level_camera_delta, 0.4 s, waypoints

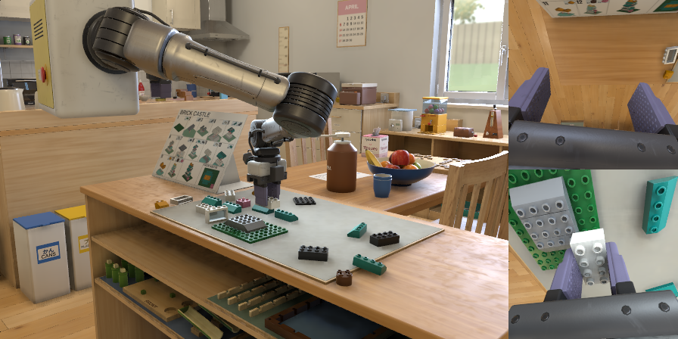R 32 328 1230, 0 100 0, 75 0 66, 30. L -346 80 1808, 0 100 0, 50 0 -87, 94. Base. Camera 413, 0 20 98, 100 1 0

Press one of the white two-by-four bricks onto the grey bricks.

R455516499500500500488 L500500500 B500500500
